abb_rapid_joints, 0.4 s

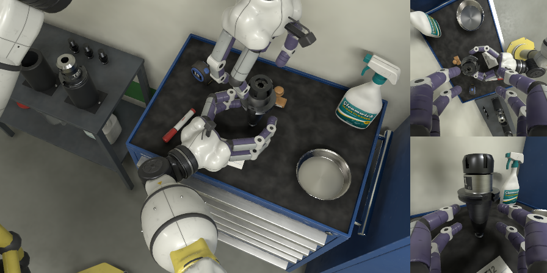R joints 107 -14 -119 90 19 -71 -149, 815 319 1036, 93 34 -16, 34 -94 0, 100, tips 30 -62 235, 29 63 234, -29 63 234, -29 -62 235. L joints 125 26 -103 62 -63 107 -120, 787 308 1285, 0 0 -100, -92 -39 0, 99, tips 29 62 234, 29 -62 235, -29 -62 235, -29 63 235. Torso joints 582. Camera 512 -135 1987, 14 41 -90, 94 -35 -1
T_ROB_R: MoveAbsJ [107.1,-13.6,-119.2,89.7,18.6,-71.0,-149.4], vmax, fine, tool0;
T_ROB_R: g_MoveTo 100.0;
T_ROB_R: Set_thumb [29.5,-62.4,234.8];
T_ROB_R: Set_index [29.5,63.2,234.5];
T_ROB_R: Set_middle [-29.5,62.6,234.5];
T_ROB_R: Set_ring [-29.5,-62.3,234.8];
T_ROB_L: MoveAbsJ [125.3,26.1,-102.8,62.5,-63.4,107.4,-120.5], vmax, fine, tool0;
T_ROB_L: g_MoveTo 99.0;
T_ROB_L: Set_thumb [29.4,62.4,234.4];
T_ROB_L: Set_index [29.5,-62.3,234.6];
T_ROB_L: Set_middle [-29.5,-62.2,234.7];
T_ROB_L: Set_ring [-29.5,62.7,234.6];
Set_torso [581.8];

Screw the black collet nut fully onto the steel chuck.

T_ROB_R: MoveAbsJ [109.1,-11.0,-118.3,97.0,19.0,-73.1,-148.7], vmax, fine, tool0;
T_ROB_R: g_MoveTo 99.9;
T_ROB_R: Set_thumb [29.5,-62.7,234.8];
T_ROB_R: Set_index [29.5,63.3,234.3];
T_ROB_R: Set_middle [-29.5,63.2,234.5];
T_ROB_R: Set_ring [-29.5,-62.4,234.9];
T_ROB_L: g_MoveTo 99.5;
T_ROB_L: Set_index [29.5,-62.7,234.7];
T_ROB_L: Set_middle [-29.5,-63.3,234.7];
T_ROB_L: Set_ring [-29.5,63.1,234.6];
